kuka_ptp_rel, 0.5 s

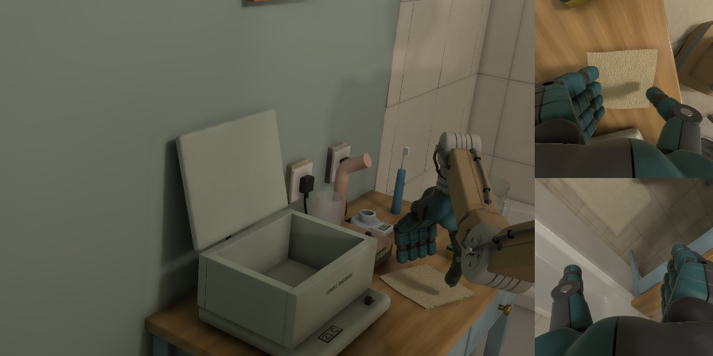R joints 57 16 63 18 -116 -80, 662 -242 891, -1 0 -100, 0 100 0, 156, tips 0 -96 181, 43 93 184, 14 93 184, -14 93 184, -43 93 184. L joints 53 9 60 12 -104 33, 681 191 828, 8 0 -100, -93 -37 -7, 84, tips 0 56 181, 43 -53 184, 14 -53 184, -14 -53 184, -43 -53 184. Torso joints 464. Camera -551 811 1500, 92 -18 -36, -16 -98 7

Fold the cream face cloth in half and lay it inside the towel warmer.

R: PTP_REL {A1 -0.07, A2 0.02, A3 0.20, A4 0.02, A5 -0.10, A6 0.04}
L: PTP_REL {A1 7.70, A2 0.57, A3 -21.10, A4 1.22, A5 8.03, A6 -2.88}
L: GRIP(84.2)
